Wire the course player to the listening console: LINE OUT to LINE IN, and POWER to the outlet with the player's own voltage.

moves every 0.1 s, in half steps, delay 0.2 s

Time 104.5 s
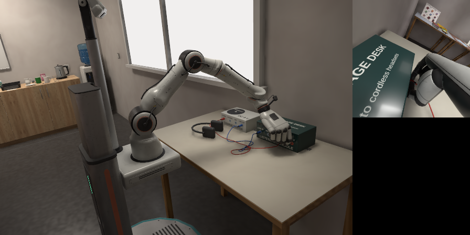C518 R622649545511599505536501407000t522553653i526578655m509564589r486560580l469560572e514530545

R515498515499506503500
R517498519498506501500
hold
hold
hold
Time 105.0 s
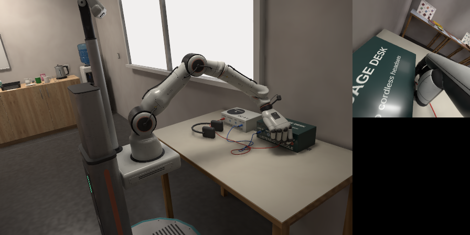C518 R624649547510599504530501405000t519555653i526579656m509564589r486560580l469560572e517534547

R505500507500496500500
R501500502500492500500
R497500499500492500500
R497500497500492500500
R497502497
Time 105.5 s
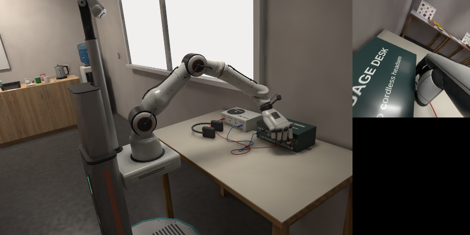C518 R624649547510599505533501406000t520554653i526579656m509564589r486560580l469560572e516533546

hold
hold
R496500500t505516492i504483491
R495500498t501506497i501494497
Rt500499500i500501500
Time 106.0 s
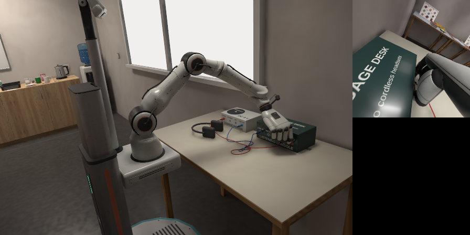C518 R623649546510599505535501406000t521554653i526578656m509564589r486560580l469560572e515532546

Rt500499500
Rt500499500i500502500
Rt500498500i500502500
Rt500495500i499506500m500499503r500499502l500499502
R497496499t502487501i498513500m500499508r500498506l500500504
R494478496502500495500t502483501i498516500m500499508r500499505l500498505
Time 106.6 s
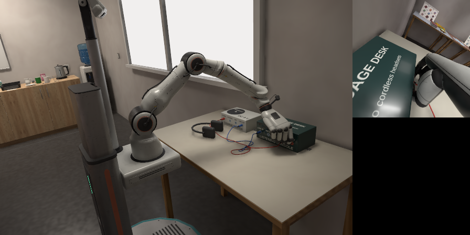C518 R623649546510599505535501406003t521549653i526583656m509564589r486560580l469560573e515532546

R485458491502500490500t500483507i497516505m499500509r500498509l501497508
R468440481506500484500t497486515i497516516m499499508l502497505
R453432472508500479500t499487519i498513520m500499507r500499506l501498504
R445430467509500476500t503493514m500499504r500500503l500500502
R440430467509500475500t501498506i500502505l500500502
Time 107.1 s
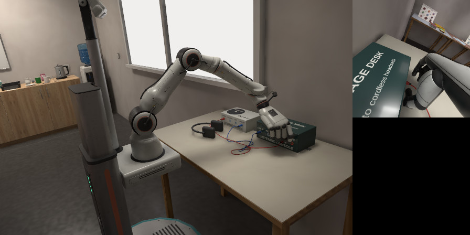C518 R619640544519598508535501406038t521526666i521608669m509562603r486557591l470556582e504520541

R439432465511502474500l501500502
R439434465511502474500t501499501
R450444469507500480500t502497501
R463456479505500487500t499498500
R480476489
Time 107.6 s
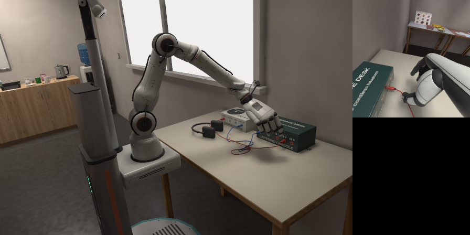C518 R605621535542589516535500406045t523521676i521613678m509562605r486557593l470556585e478504532

R494494496499502498500t498500500
hold
hold
R500498500
hold
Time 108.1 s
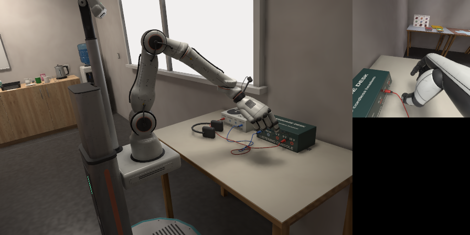C518 R601617533547587517535500406046t521520677i521613678m509562605r486557593l470556585e474503531

hold
hold
hold
hold
hold
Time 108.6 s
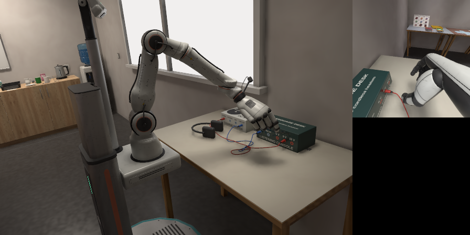C518 R601617533547587517535500406046t521520677i521613678m509562605r486557593l470556585e474503531

hold
hold
hold
hold
hold
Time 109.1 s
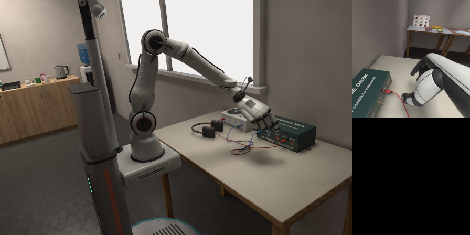C518 R601617533547587517535500406046t521520677i521613678m509562605r486557593l470556585e474503531

done
